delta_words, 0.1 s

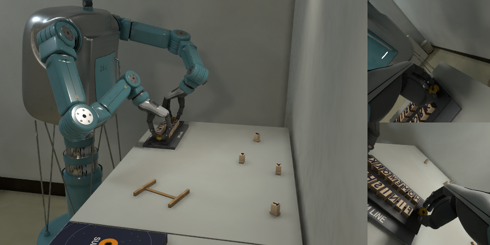R -90 511 1370, 2 100 1, 98 -2 -22, 22, tips 19 26 125, 24 63 126, 6 63 126. L -42 510 1590, -2 100 3, 93 3 -37, 21, tips 13 -29 124, 24 -66 126, 6 -64 125. Base. Camera 564, 0 32 95, 100 0 0

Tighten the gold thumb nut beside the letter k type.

R left 1 up 4 ccw 27 open 4t499498500i500501500m500504500 L right 1 up 4 away 1 ccw 28 open 4t501503500i500498500m500499499
